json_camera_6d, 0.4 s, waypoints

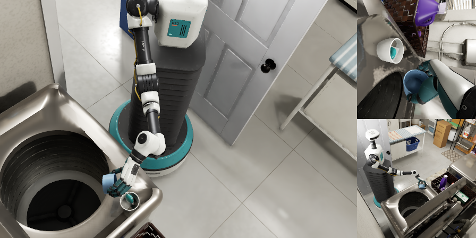R -260 257 1586, -85 38 36, 17 85 -50, 69, tips 15 6 125, 21 90 125, 4 89 125, -13 84 122, -27 86 109. Camera 1641, 17 -49 -86
{"arm": {"position": [-0.260, 0.257, 1.586], "rotation": [0.494, 0.362, 0.791, 0.172, 0.851, -0.496], "gripper": 0.069, "thumb": [0.015, 0.006, 0.125], "index": [0.021, 0.090, 0.125], "middle": [0.004, 0.089, 0.125], "ring": [-0.013, 0.084, 0.122], "little": [-0.027, 0.086, 0.109]}}

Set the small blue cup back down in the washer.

{"arm": {"position": [-0.305, 0.201, 1.602], "rotation": [0.691, 0.543, 0.477, -0.200, 0.778, -0.595], "gripper": 0.054, "thumb": [0.016, 0.031, 0.122], "index": [0.020, 0.078, 0.126], "middle": [0.004, 0.079, 0.124], "ring": [-0.013, 0.082, 0.122], "little": [-0.027, 0.087, 0.109]}}
